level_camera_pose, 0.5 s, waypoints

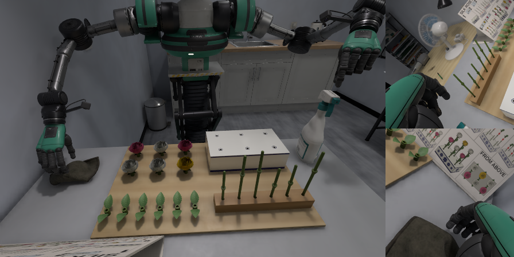R -442 424 456, 0 100 -1, 18 -1 -98, 58, tips 15 10 124, 21 83 125, 4 83 125, -13 83 121, -28 85 109. L 414 174 506, -10 99 -13, 55 16 82, 42, tips 15 -9 124, 15 -88 125, 6 -44 75, -10 -41 66, -21 -39 60. Base. Camera 1272, -1 54 84, 100 3 0
R389606364500600499518499402058t500500500i500500500m500500500r500500500l500500500 L603543377490599487555516582042t500500500i500500500m500500500r500500500l500500500 B500500500

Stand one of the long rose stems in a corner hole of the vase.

R401591366497600493536494407028t501517499i500486500m500485500r500487500l500485500 L587548351501600501541499591014t500485500i500520500
